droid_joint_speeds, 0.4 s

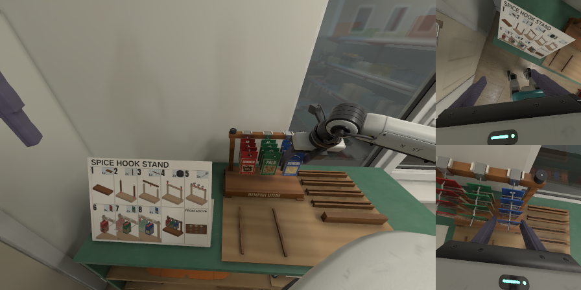R joints 99 105 -97 128 -115 77 59, 380 -512 1000, 41 -26 -87, -54 -84 0, 67. L joints 149 25 -119 81 141 -101 47, 414 151 1279, 0 0 -100, 0 -100 0, 128. Torso joints 400. Base. Head -30 36. Camera 146 -44 1385, 70 -41 -59, -50 -87 0

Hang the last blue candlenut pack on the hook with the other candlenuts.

[0.02, 0.02, 0.07, 0.03, 0.05, 0.07, -0.02, 0.43, 0.00, 0.00, 0.00, 0.00, 0.00, 0.00, 0.00, 0.00, 0.000, 0.000, 0.000, 0.000, 0.00, 0.00]
